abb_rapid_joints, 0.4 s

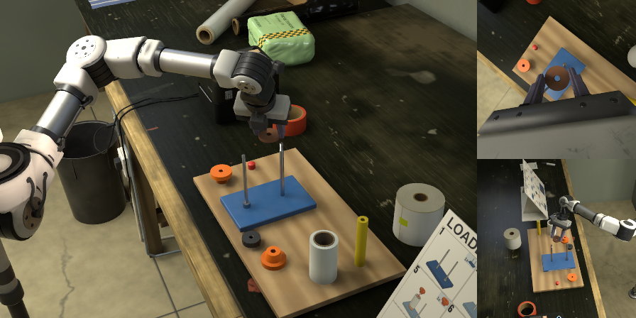R joints -67 113 85 98 94 95 -97, 765 219 237, 19 43 -88, 92 -40 0, 47. Torso joints 611. Camera 605 -952 995, 6 82 -57, 99 -11 -6
MoveAbsJ [-66.7,112.8,85.3,98.0,94.4,95.3,-97.2], vmax, fine, tool0;
g_MoveTo 46.6;
Set_torso [611.1];

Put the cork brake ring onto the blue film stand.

MoveAbsJ [-66.0,112.5,85.9,98.1,94.1,95.8,-99.2], vmax, fine, tool0;
g_MoveTo 36.6;
